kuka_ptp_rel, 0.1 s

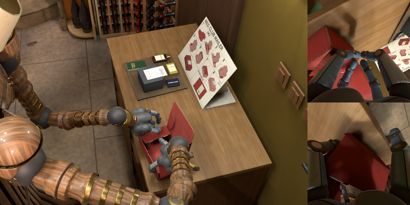R joints 44 84 -121 105 83 -47 -113, 609 -124 853, 1 30 -95, -100 8 1, 138, tips 0 -82 178, 121 0 175, 7 75 179, -121 0 176. L joints 75 9 -109 120 -22 -87 -41, 626 82 886, 67 13 -74, -26 96 -7, 21, tips 0 21 179, 14 8 176, -1 -20 178, -20 0 179. Torso joints 411. Base. Camera 224 -901 2329, 24 59 -77, 93 -38 0

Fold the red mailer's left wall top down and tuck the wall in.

R: GRIP(123.0)
L: PTP_REL {A1 -0.02, A2 -0.05, A3 0.03, A4 -0.01, A5 -0.04, A6 0.00, A7 -0.04}
L: GRIP(41.0)
L: SET_index({index_x 1.3, index_y -1.4, index_z 0.0})
